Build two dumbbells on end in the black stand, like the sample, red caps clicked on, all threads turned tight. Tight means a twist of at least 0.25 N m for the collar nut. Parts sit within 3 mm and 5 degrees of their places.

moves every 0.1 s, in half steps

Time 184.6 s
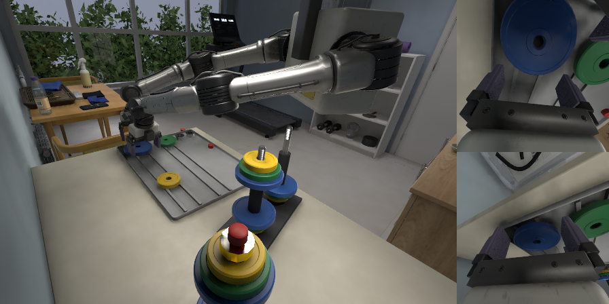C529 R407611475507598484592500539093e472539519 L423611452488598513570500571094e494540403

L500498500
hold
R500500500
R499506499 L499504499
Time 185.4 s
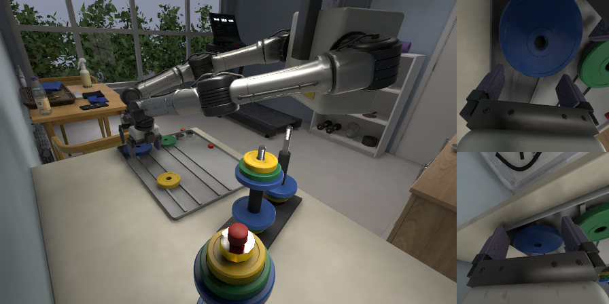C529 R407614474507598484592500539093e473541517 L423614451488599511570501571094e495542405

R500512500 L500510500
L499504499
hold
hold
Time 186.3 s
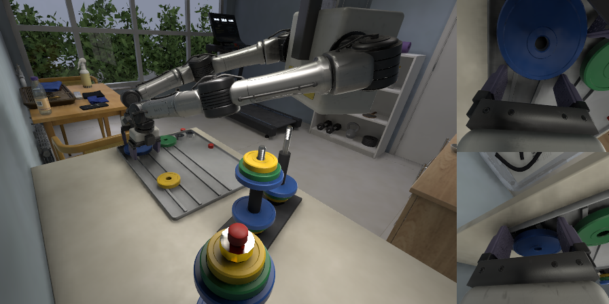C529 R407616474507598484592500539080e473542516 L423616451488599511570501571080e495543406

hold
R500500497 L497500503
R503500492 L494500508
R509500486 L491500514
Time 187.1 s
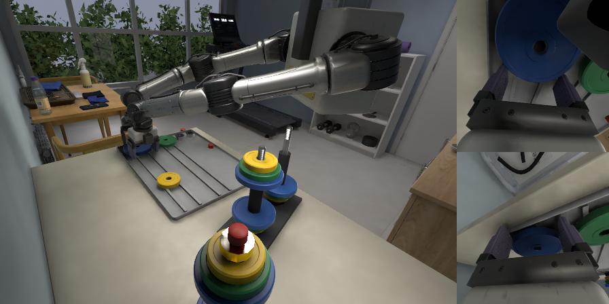C529 R407616474505599486593501537083e473542517 L422616453490599510571500571083e497544417

R517500477496492496496
hold
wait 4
R517488477 L495484515
R518470475 L494468514
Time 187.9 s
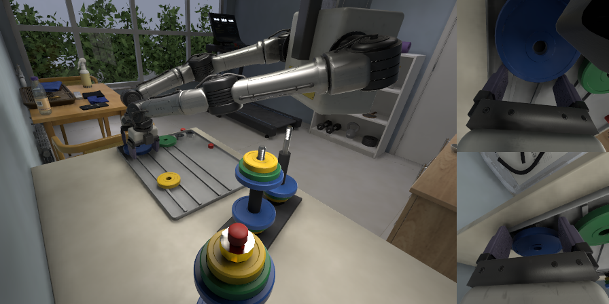C529 R408615474505599487593501537083e473541517 L422616453490599510571500571083e497544415

R520444471493496495500e493464525 L494440508504504504500
R524424467495502494505e493450534 L497418503505508506500
R540416455496508496500e495448539 L509408489505514506500e475432398
R561418442495512494500e500450541 L527410473504520504500
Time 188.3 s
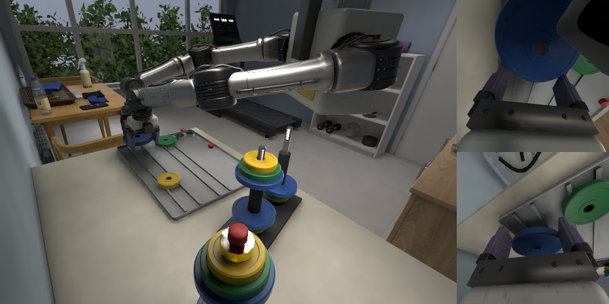C529 R411601472504599487595501531084e471532526 L424602450490599510574500567083e492534398

R572424434493514495500 L538416465506522503500
R575430428494516497500 L541424462507524505500
R577432427494516497500 L546426461507524505500
R578434426492516497500 L547426460506524503500
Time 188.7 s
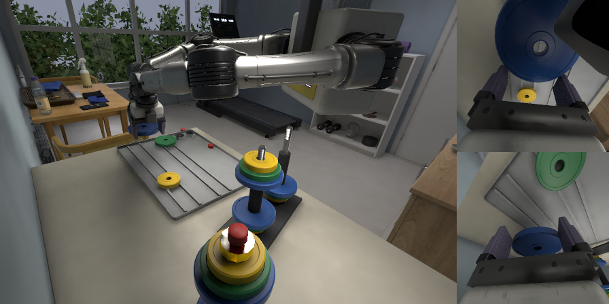C529 R425587461502599486599501516084e471522532 L434587438491599511584501555083e492522374

R577434424493516498500e497462494 L548430461507524502500e519452417
R576434426493516498500e494458484 L547430463507524502500
R574434424493516498500 L547430463507524502500
R574434424493516498500 L548430464507524502500
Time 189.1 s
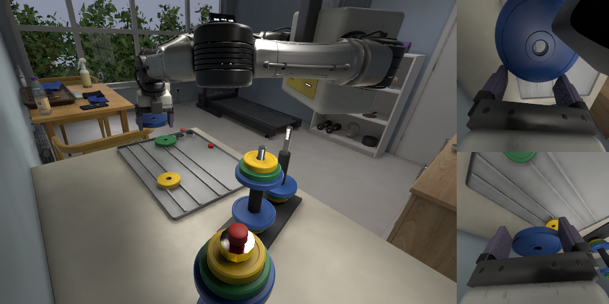C529 R440574450500599486600500500084e471513531 L445574425493599512591501541083e498512357

R574434424494516500500 L551432464508524500497
R574434424493516501500 L553432466508524500500
R573434423493516501500e498458462 L551432467508524500500
R571434424493516501500e499452455 L551434467508524500500
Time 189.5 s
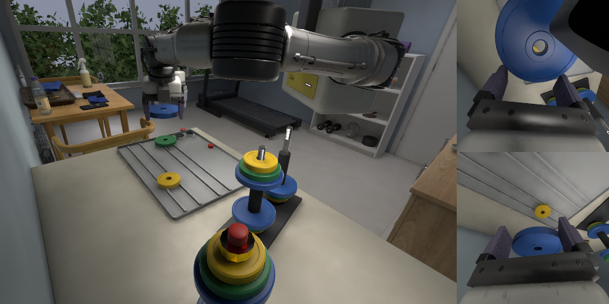C529 R454561438498599487599500485084e470505524 L456561413495599513596501527083e507505342

R567434425493516501500 L550434468508524500500
R564438428490514501500 L548440472507524499500
R555450436490510501500 L542452481507520499500e534478466
R542464445493506501500 L536466489507514499500
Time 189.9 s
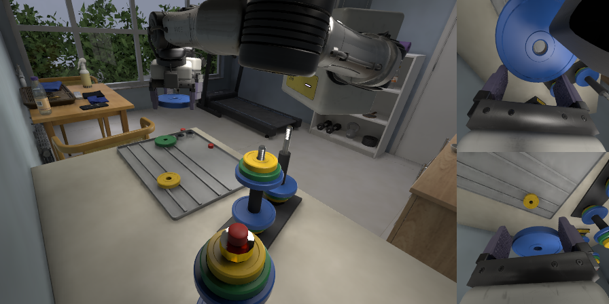C529 R467550428496599487596500472084e471497515 L466549402497599513599501513083e516500331

R527484456493502501500 L525486501508510500500
R517498465 L517500509
R508500473 L511502517
hold
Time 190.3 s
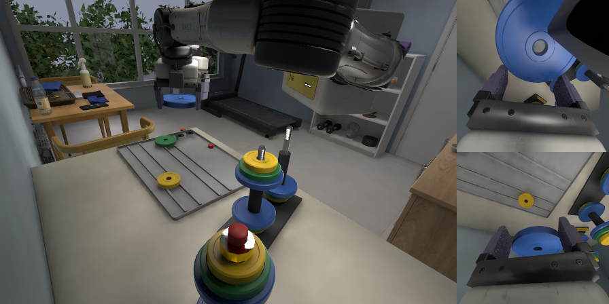C529 R472549424496599487595500470084e471496511 L469549399498599514599501511083e520500327

L502496523
hold
B499500501
B496497508
B489493521
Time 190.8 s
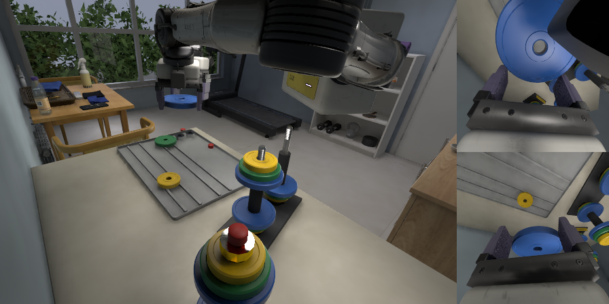C529 R473549423496599487596500471084e471496511 L471549398497599514599501512083e522500328

B479489535
B471485548
B465483559
B460482567
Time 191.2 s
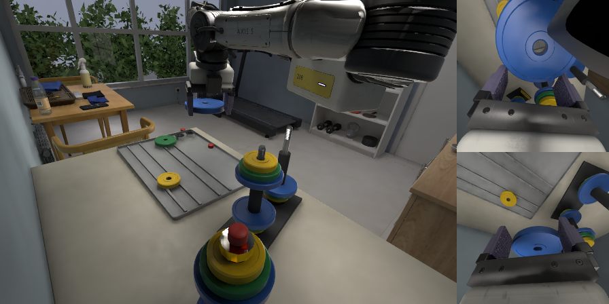C529 R491549416498599487599500486084e474496503 L493549390495599513596501527083e550500328

B455483572
B453485573
B455488571
L495496524507504502500 B458492565
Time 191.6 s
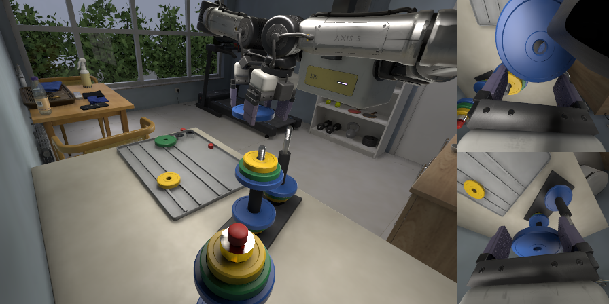C529 R520550408501599487600500508084e484496489 L528549384493599512588501548083e596500335

B463495557
B471497546
B479498533
B489500518
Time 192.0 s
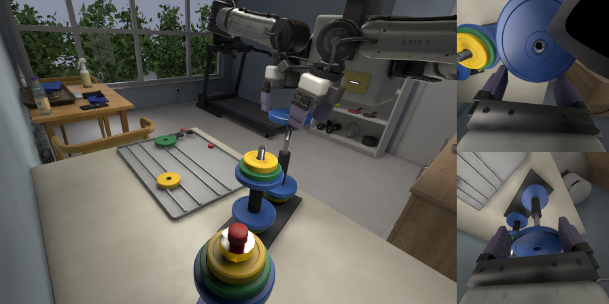C529 R539550405503599487598500521084e494496480 L550549381491599511581501559083e627500344

hold
hold
hold
hold
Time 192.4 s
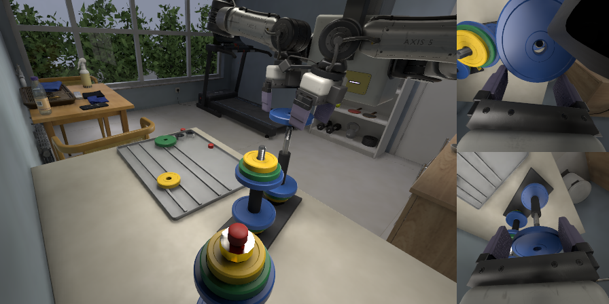C529 R539549404503599487598500521084e495496479 L549549381491599511581501559083e629500344

hold
hold
hold
hold
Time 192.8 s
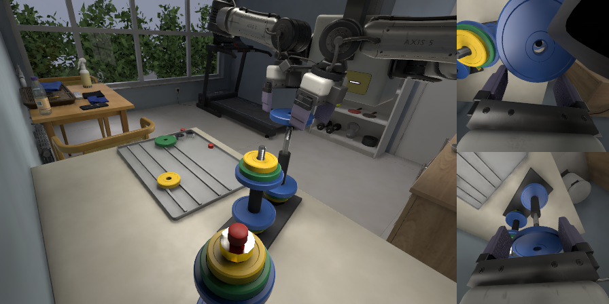C529 R539549404503599487598500521084e495496479 L549549381491599511581501559083e629500344

hold
R512498484 L492500521
R512504484 L493508522
R512510484 L493512522
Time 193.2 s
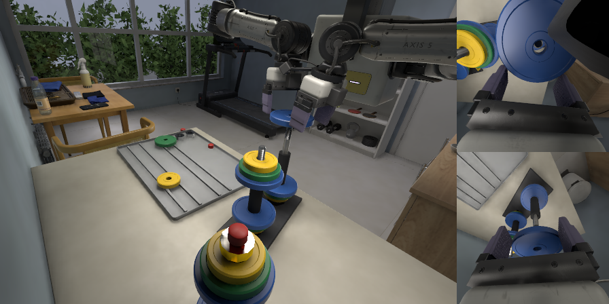C529 R539551404503599487598500521084e495496479 L550551381491599511581501559083e629501344

R512512484 L492514521
R511510482 L492512521
R511508482 L490510522
R511506482 L492510521
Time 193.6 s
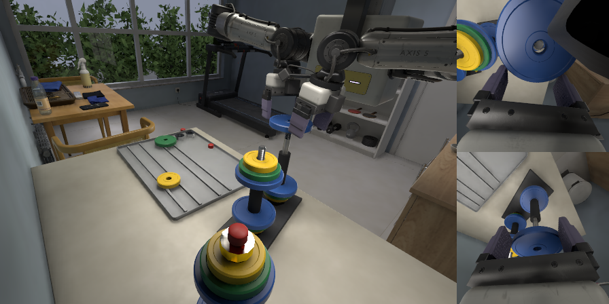C529 R539555404503599487598500521084e494499479 L550554381491599511581501559083e629503344

R511506482 L492508521
R511502482 L492506521
R511500482 L489502521
hold
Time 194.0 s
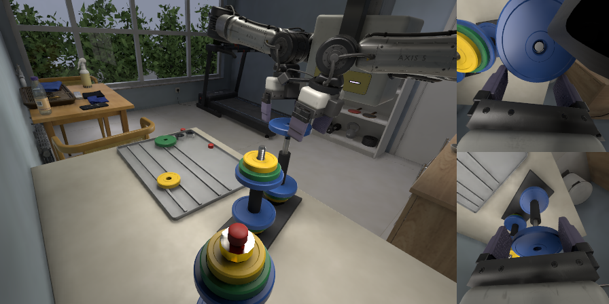C529 R539557404503599487598500521084e494500479 L550556381492599511581501558083e628504344

L492496521
R511492482
hold
R511494482 L489498521
R511508482 L489512521
R511528482 L492530521
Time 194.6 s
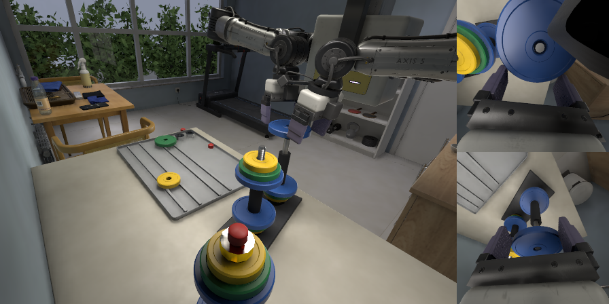C529 R539559404503599487598500521084e494501478 L550558381491599511581501558083e628505344

R511550482 L492554521
R511564482 L492566521e487534501
R511552482e503526489 L492556521
R511530482e503514492 L492534521
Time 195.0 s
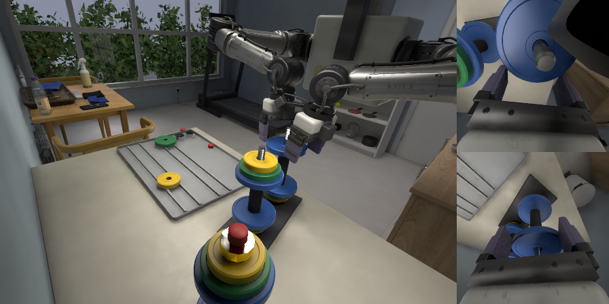C529 R539572404503599487598500521084e494508477 L550571381491599511581501559083e627511343

R511512482 L491514519
R511504482 L492506521
R511498482 L490502522
R509496483492496500510 L491500519507504505511
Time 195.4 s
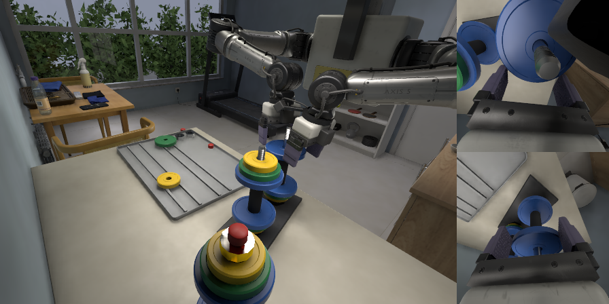C529 R539574404503599487598500521084e494509477 L550573381491599511581501559083e627512343

R508496490 L495500513
R504496499 L500498506
R501496504 L501498499
R495500510497498497500 L503500489
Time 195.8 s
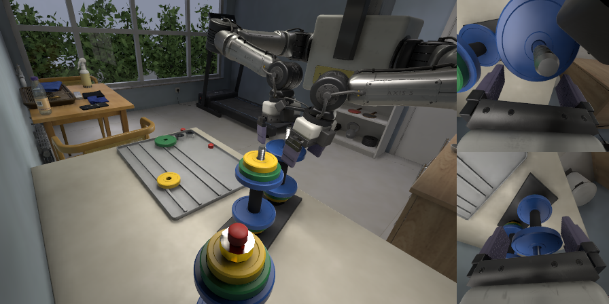C529 R539573405503599484598500522094e493509478 L550573381490599513582501557094e628513343

R497500508 L505500490
R498500504
hold
hold
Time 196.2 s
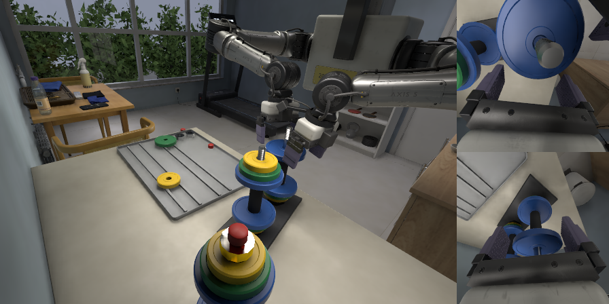C529 R539573406504599483597500522094e492509479 L550573380490599514582501557094e629513343

R498486507 L501494499
R497472511 L504486496500500497500
R492456515 L508474490
R486450518501500501500 L508464485
